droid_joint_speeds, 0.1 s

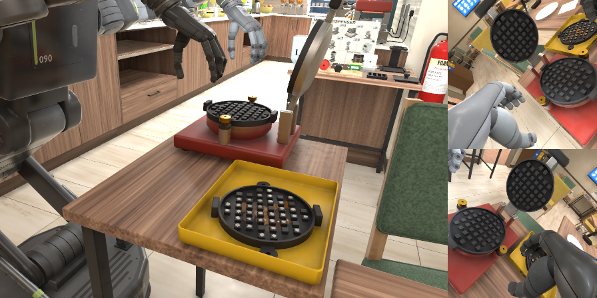R joints 110 20 -82 111 68 -87 75, 466 31 964, 0 1 -100, 96 28 1, 60, tips 15 9 125, 21 84 126, 4 84 126, -12 85 122, -27 87 109. L joints 129 79 -103 118 88 -68 25, 467 324 963, 0 0 -100, -96 28 0, 60, tips 15 -10 125, 21 -84 126, 4 -84 125, -13 -85 122, -28 -87 109. Torso joints 185. Base. Camera 784 -612 1116, -33 85 -42, 92 38 5

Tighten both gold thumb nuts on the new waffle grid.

[0.04, 0.11, 0.08, 0.19, 0.09, -0.09, 0.06, 0.37, 0.000, 0.000, 0.000, 0.000, 0.000, 0.000, 0.000, 0.000, 0.000, 0.000, 0.000, 0.000, 0.000, 0.000, 0.000, 0.06, 0.18, 0.09, 0.07, 0.09, -0.15, -0.11, 0.38, 0.000, 0.000, 0.000, 0.000, 0.000, 0.000, 0.000, 0.000, 0.000, 0.000, 0.000, 0.000, 0.000, 0.000, 0.000, 0.000, 0.000, 0.000, 0.00]
